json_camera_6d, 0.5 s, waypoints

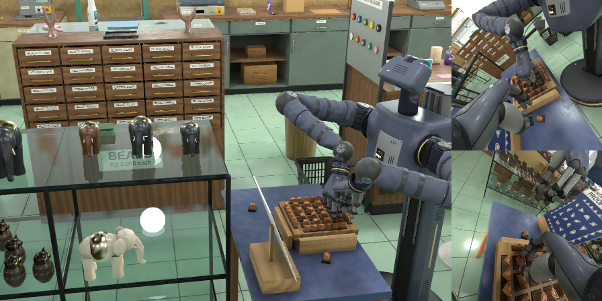R 390 222 1841, 1 93 36, -38 34 -86, 17, tips 14 31 124, 24 64 125, 6 62 125, -10 41 59, -22 41 54. L 387 191 1657, 0 91 41, 25 39 -88, 19, tips 15 -30 124, 23 -64 125, 6 -64 125, -10 -40 66, -22 -39 59. Camera 1828, 0 -91 -41
{"right": {"position": [0.390, 0.222, 1.841], "rotation": [0.926, 0.128, -0.356, -0.378, 0.338, -0.862], "gripper": 0.017, "thumb": [0.014, 0.031, 0.124], "index": [0.024, 0.064, 0.125], "middle": [0.006, 0.062, 0.125], "ring": [-0.010, 0.041, 0.059], "little": [-0.022, 0.041, 0.054]}, "left": {"position": [0.387, 0.191, 1.657], "rotation": [0.968, -0.105, 0.230, 0.253, 0.395, -0.883], "gripper": 0.019, "thumb": [0.015, -0.030, 0.124], "index": [0.023, -0.064, 0.125], "middle": [0.006, -0.064, 0.125], "ring": [-0.010, -0.040, 0.066], "little": [-0.022, -0.039, 0.059]}}

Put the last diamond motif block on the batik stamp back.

{"right": {"position": [0.342, 0.145, 1.900], "rotation": [0.926, 0.137, -0.353, -0.379, 0.351, -0.856], "gripper": 0.017, "thumb": [0.014, 0.031, 0.125], "index": [0.024, 0.063, 0.125], "middle": [0.006, 0.062, 0.125], "ring": [-0.010, 0.041, 0.065], "little": [-0.022, 0.040, 0.057]}, "left": {"position": [0.387, 0.191, 1.657], "rotation": [0.968, -0.105, 0.230, 0.253, 0.395, -0.883], "gripper": 0.019, "thumb": [0.015, -0.030, 0.124], "index": [0.023, -0.063, 0.125], "middle": [0.006, -0.064, 0.125], "ring": [-0.010, -0.041, 0.065], "little": [-0.021, -0.039, 0.059]}}
